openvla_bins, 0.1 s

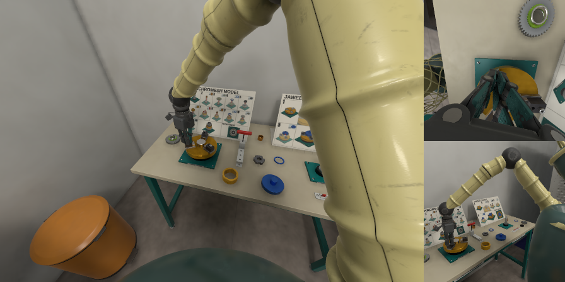R -128 -6 718, 0 77 64, 48 -57 67, 6. Base. Camera 568, 0 -77 -64

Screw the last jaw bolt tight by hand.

128 128 128 128 128 129 0 128 128 128
